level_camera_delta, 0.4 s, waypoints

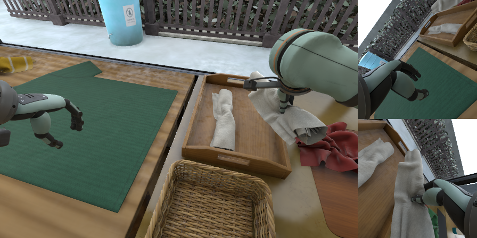R 268 296 330, 23 96 -13, 48 0 88, 0, tips 18 45 103, 17 60 105, 5 41 107. L -220 264 226, 0 100 0, -33 0 -94, 34, tips 13 -16 104, 18 -63 105, 3 -62 105. Base. Head 0 24. Camera 437, 0 70 71, 100 0 0

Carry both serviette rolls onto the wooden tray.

R506503518500530500501t496508496i500497500m500493497 L500500500500500500499t500500500i500499500m500500500 B500500500
